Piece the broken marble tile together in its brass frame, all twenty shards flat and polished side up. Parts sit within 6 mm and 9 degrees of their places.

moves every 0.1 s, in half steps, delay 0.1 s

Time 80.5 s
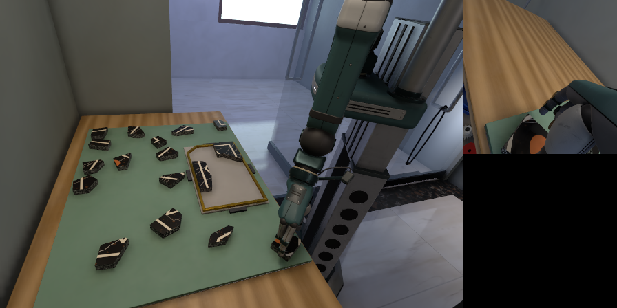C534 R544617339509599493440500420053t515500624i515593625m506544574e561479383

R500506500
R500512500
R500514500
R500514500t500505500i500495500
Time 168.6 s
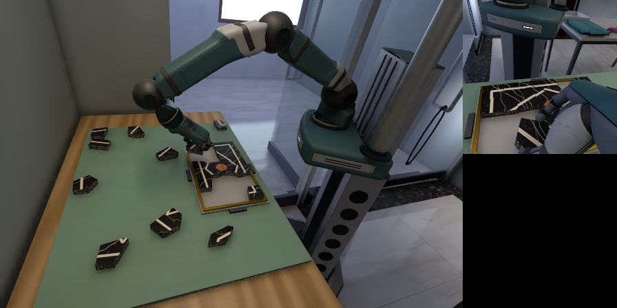C534 R483608416504587549595511472028t515516625i515574625m506544563e528521423

R540518514475468465500
R530520511482478473500
R517514506489488485500
hold
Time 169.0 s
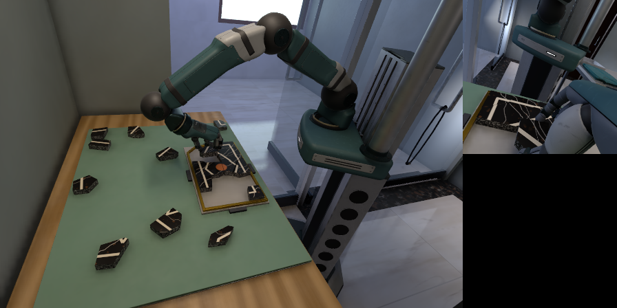C534 R492611419516592535599484497028t515516625i515574625m506544563e527522424

hold
hold
R500504500504502499500
R502508500506504499500
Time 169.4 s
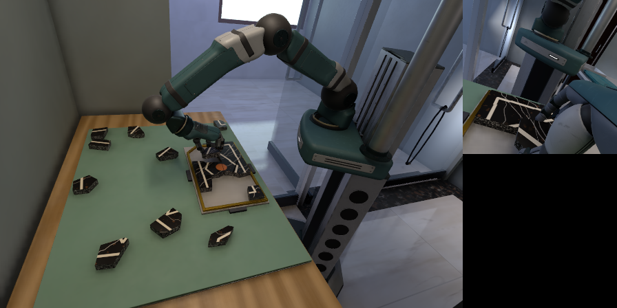C534 R493612419518592534598481499028t515516625i515574625m506544563e527523424

R502512500
R500512500
R500514500
R500514500
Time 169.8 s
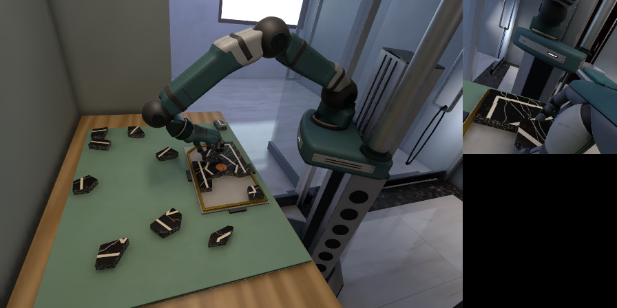C534 R493615419519591536598481496028t515516625i515574625m506544563e526525423

R500514500
R500514500
R500510498
R503504497
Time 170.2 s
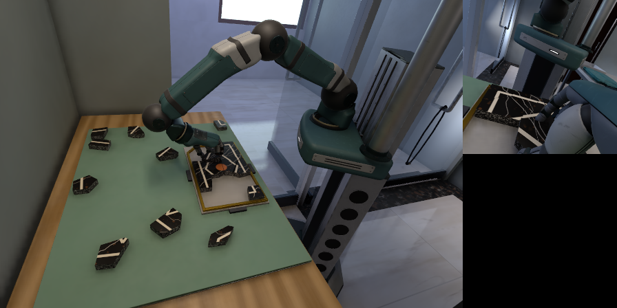C534 R493617419519591536598481496028t515516625i515574625m506544563e525526423

R503500497502500500500
R503500497t500508499i501492499
Rt500503500i500497500
Rt500499500i500501500
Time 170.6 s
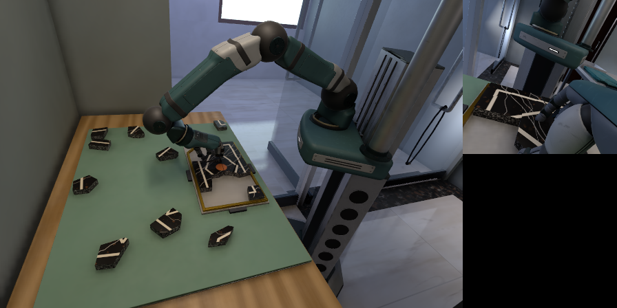C534 R494618418519591537598481496028t515516625i515574625m506544563e525527422

Rt500497500i500503500
Rt500496500i500504500
Ri500505500m500500501
Rt500499500m500499505
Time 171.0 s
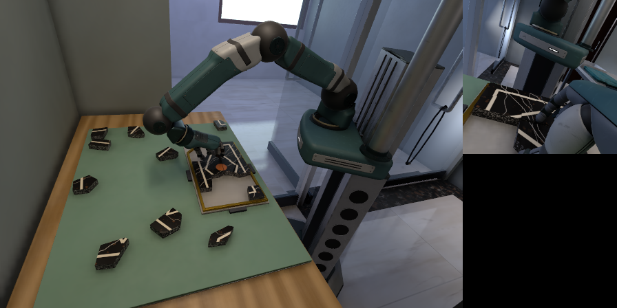C534 R494618418519591537598481496033t515513625i515577626m506544563e525527422

Rm500498507
Rm500499507
Rt500501500m500500506
Rm500501504
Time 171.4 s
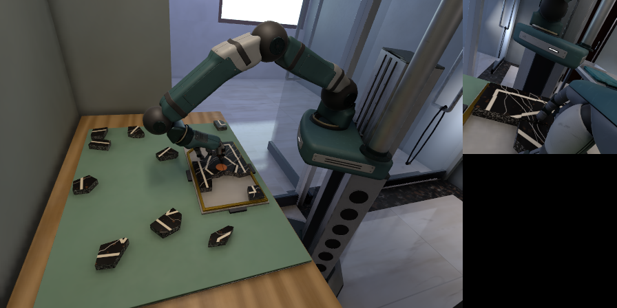C534 R494618418519591537598481496034t515512625i515580626m506543570e525527422

hold
hold
R504500499m500500501
R508500500
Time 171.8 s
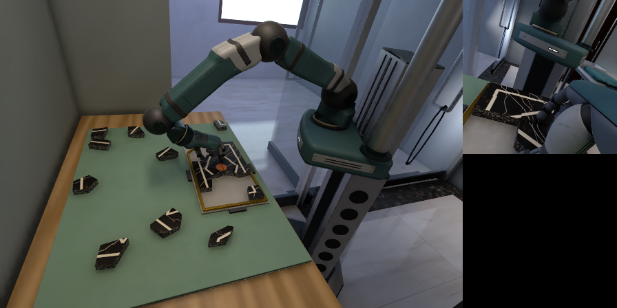C534 R494618418519591537598481497034t515513625i515580626m506544574e525527422

R510500500502500500500
R508498500
R504496499
R500492500
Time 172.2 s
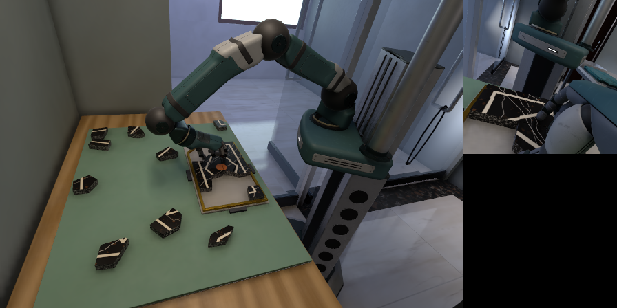C534 R496618418518591538598482496034t515513625i515580626m506543574e526525422

R492474498501502504500
R483458494505506512500t500494500i500506500
R463460483512518528500t500490500i500511500
R441472470518528543500
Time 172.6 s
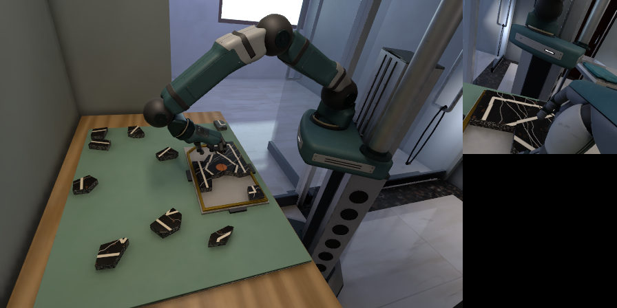C534 R493612417514591540599488492038t515511625i515583626m506543574e527523422

R428482464519536550500
R426488464515540551500
R424494463513542550500
R424496463509546549500
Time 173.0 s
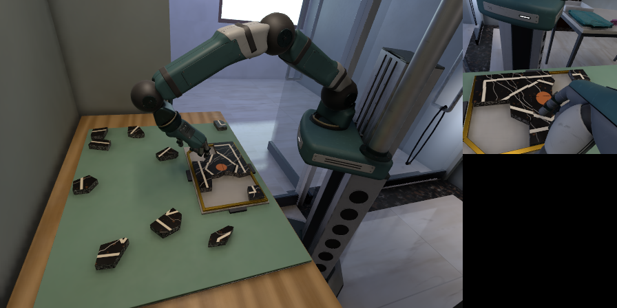C534 R477608410494586551591526466049t515503625i515591626m506543574e528522421

R422498463505548548500
R422500465501550546500
R422500465498552545500
R422502467494552544500
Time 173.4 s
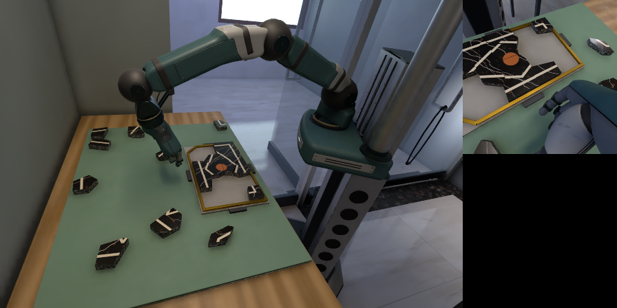C534 R460607402486580558559554440050t515503625i515591626m506543574e527525420

R422502467490552543500
R422502467486552540500
R422504467482554539500
R423506467479554538500
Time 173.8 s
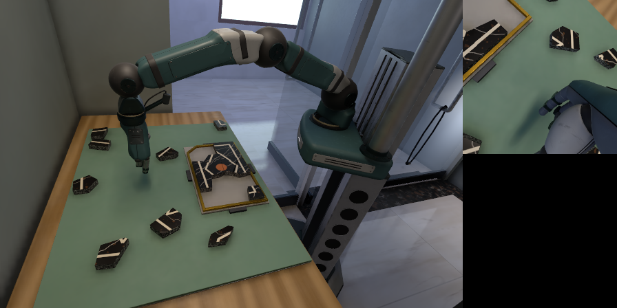C534 R443608395485580558513560421050t515503625i515591626m506543574e525530419

R423508467477552536500
R423506467473552535500
R423510469469550534500
R423512469465550533500
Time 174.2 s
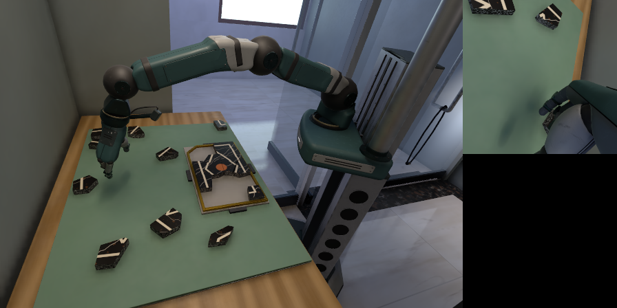C534 R427609387486586548467542415050t515503625i515591626m506543574e522535419

R425518470462548530500
R429522471462544528500
R444530476468534523500
R461536484475522517500
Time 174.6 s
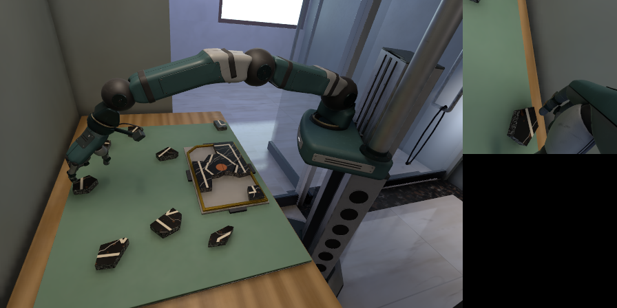C534 R410614380480594528432507427050t515503625i515591626m506543574e519545419

R480526491487510511500
hold
R500500500500500502500
hold
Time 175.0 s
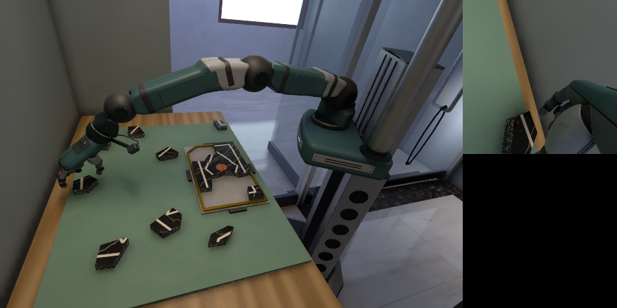C534 R408617379477594524428500430050t515503625i515591626m506543574e519547419

R500502500
R500508500
R500514500t500503500i500496500
R500518500
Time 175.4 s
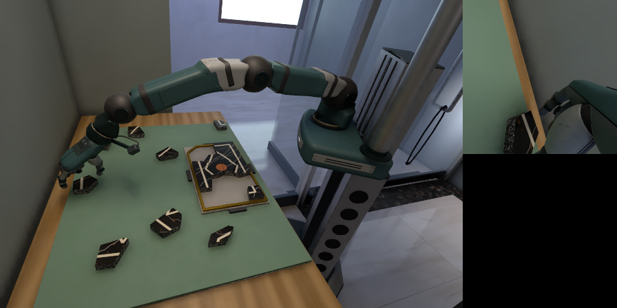C534 R408618379477594524428500430049t515503625i515591626m506543574e518547419

R500518500t500503500i500496500
Rt500503500i500496500
Rt500503500i500496500
Rt500503500i500496500
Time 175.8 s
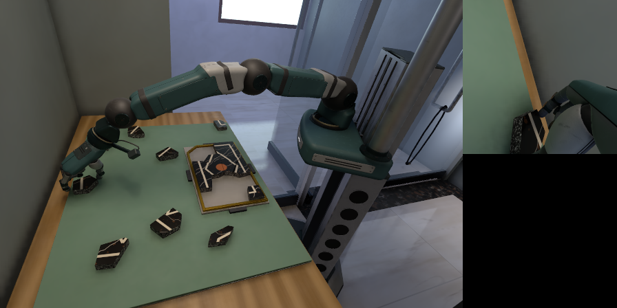C534 R407621379477594524428500430043t515506625i515586626m506543574e518549419

Rt500503500i500496500
Rt500503500i500496500
Rt500503500i500495500
Rt500503500i500495500
Rt500499500i500499500
Rt500503500i500496500m500500499
Rt501508499i501493499m500500497
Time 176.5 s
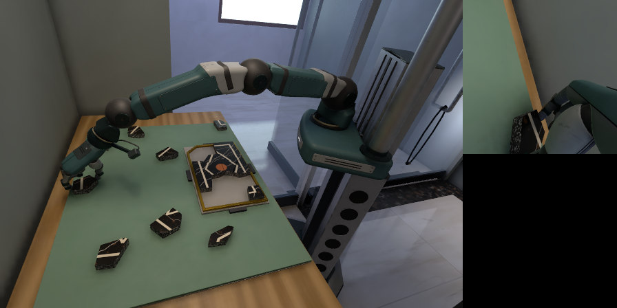C534 R407621379477594524428500430037t515509625i515579626m506544574e518549419

Rt501511499i501490499
Rm500500497
R500496500t501512499i501489498m500500497
R500474500m500500497
R505450503m500500497
R528442519500502500500m500500497
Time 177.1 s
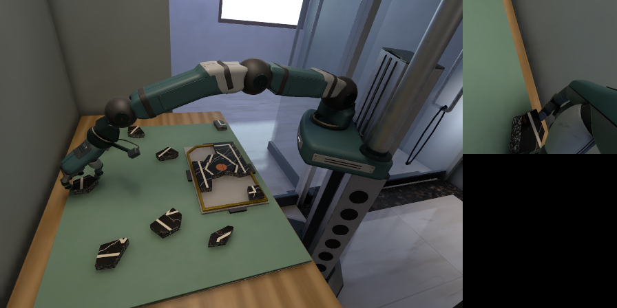C534 R407619379477594524428500430035t515511624i516578625m506544569e518548419

R554450533
R576462545500504500500t500511499m500500497
R590474552498504500500
R596484556500504500500m500500497
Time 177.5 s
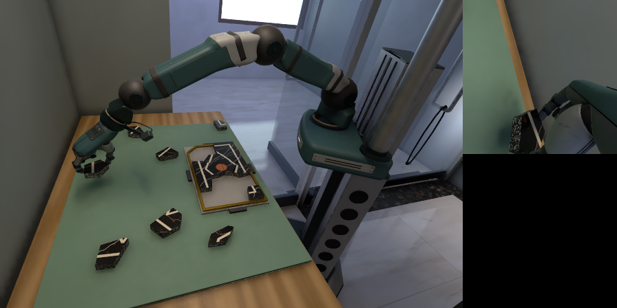C534 R417609385477594523427499431035t515511624i516578625m506544566e525526423

R597488558500504498500
R597492558500504498500
R596496556500504498500m500501499
R596500554500506500500
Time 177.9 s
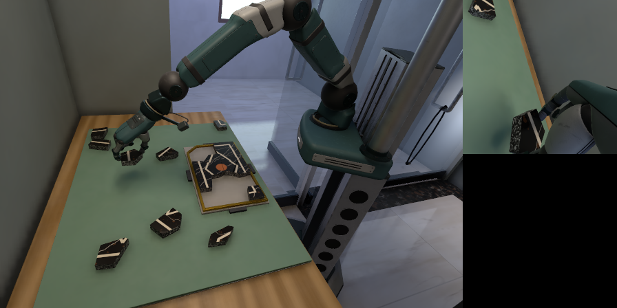C534 R438606397477594524425498433035t515511624i516578625m506544563e538505429

R598502554
R598506556500506498500
R596508554500506498500
R595512551500506498500
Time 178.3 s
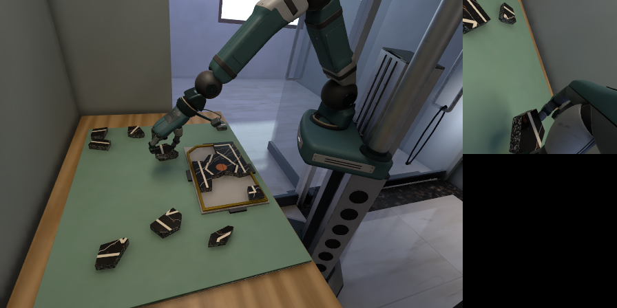C534 R459606408477594524423497436035t515511624i516578625m506545563e551494435

R593518551500506500500
R578526543500506500500
R558530532
R533522518500502498500
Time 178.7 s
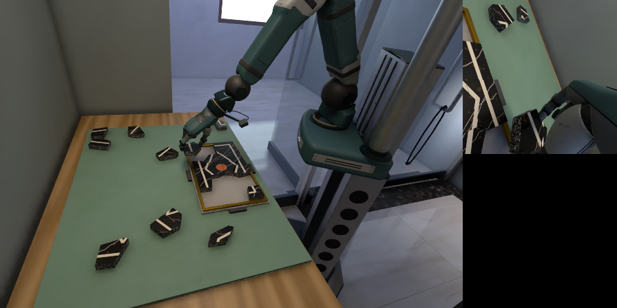C534 R479610418477594524421496439035t515511624i516578625m506545563e560488439

R511508507
R501502502
hold
hold
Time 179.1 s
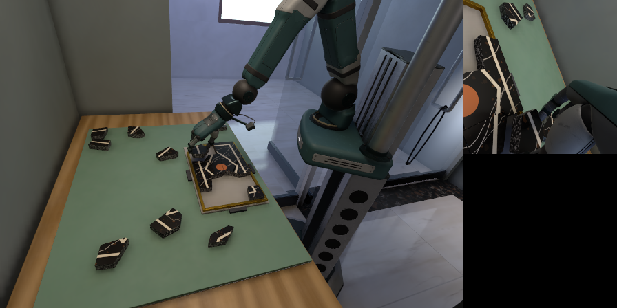C534 R483613420478594524420497440035t515511624i516578625m506545563e560488439

hold
R498502501500502498500
R498508501
R500512500
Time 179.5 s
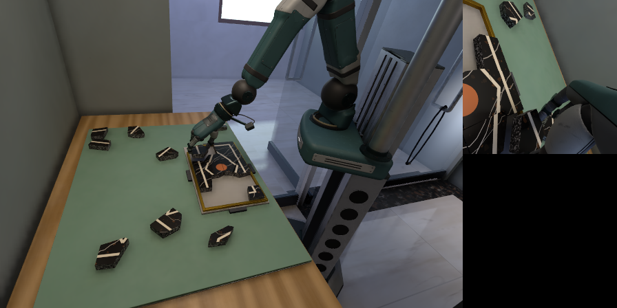C534 R482614420479595524420497440035t515511624i516578625m506545563e559488439

R500514500500500498500
R500514500
R500514500
R500514500
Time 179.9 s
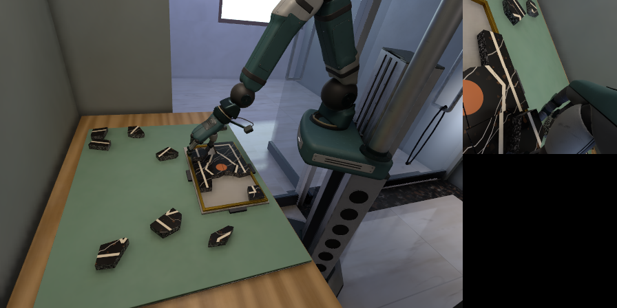C534 R482617420480595525420498440035t515511624i516578625m506545563e557489439

R500514500
R500508498
R500504498
R501500496
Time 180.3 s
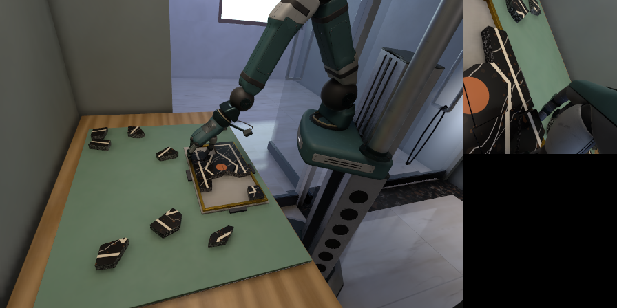C534 R482619420480595524420498440035t515511624i516578625m506545563e555491438

R501500496t500509500i501492500
R500500498t500503500i500497500
Rt500499500i500501500
Rt500497500i500503500
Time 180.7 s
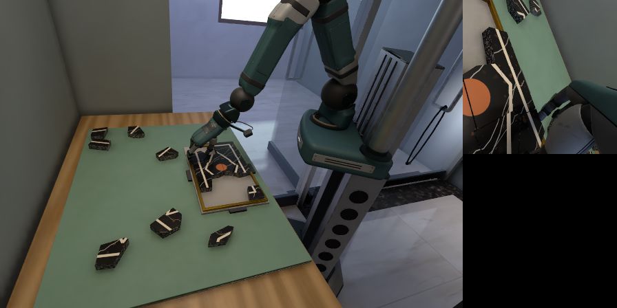C534 R483619420480595524420498440036t515511624i516579625m506545563e554491438

Rt500496500i500504500
Rt500496500
Rt500499500i500504500m500499503
Rm500499506
hold
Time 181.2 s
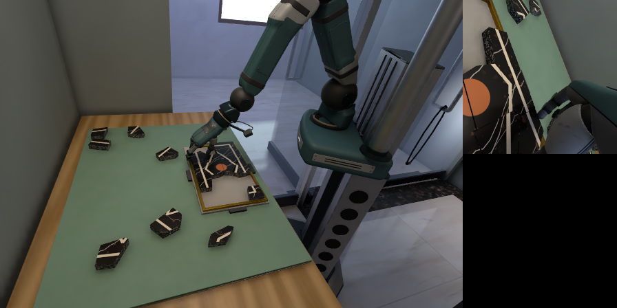C534 R483619420480595524420498440042t515507624i516584625m506544564e555491438

Rt500501500m500500506
Rm500500506
hold
Rm500500503
